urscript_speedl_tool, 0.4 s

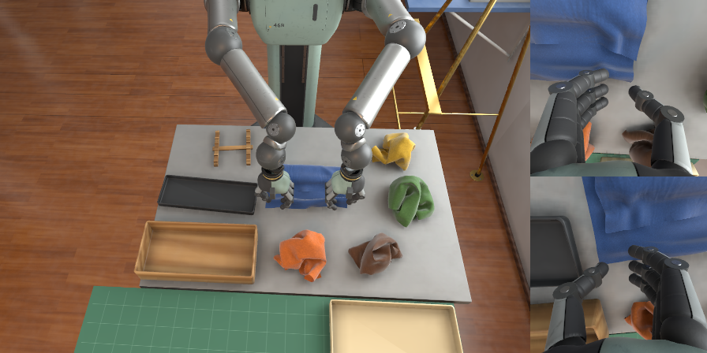R -5 1049 593, 4 100 1, 100 -4 -6, 27, tips 0 -23 145, 23 22 146, 0 22 147, -23 22 147. L 196 1046 583, -3 100 -1, 100 3 -7, 28, tips 0 24 145, 23 -22 147, 0 -22 147, -23 -22 147. Base. Camera 1870, -3 84 54, 100 4 0

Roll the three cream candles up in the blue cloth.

speedl(in_tool([-0.003, -0.007, 0.034, 0.00, 0.00, 0.00]), a=5) # right
rq_move(199) # right
set_thumb([0.000, 0.000, 0.000]) # right
set_index([0.000, 0.000, 0.000]) # right
set_middle([0.000, 0.000, 0.000]) # right
set_ring([0.000, 0.000, 0.000]) # right
speedl(in_tool([0.008, -0.010, 0.037, 0.00, -0.01, -0.02]), a=5) # left
rq_move(198) # left
set_thumb([0.000, 0.000, 0.000]) # left
set_index([0.000, 0.000, 0.000]) # left
set_middle([0.000, 0.000, 0.000]) # left
set_ring([0.000, 0.000, 0.000]) # left
set_base([0.000, 0.000, 0.000])
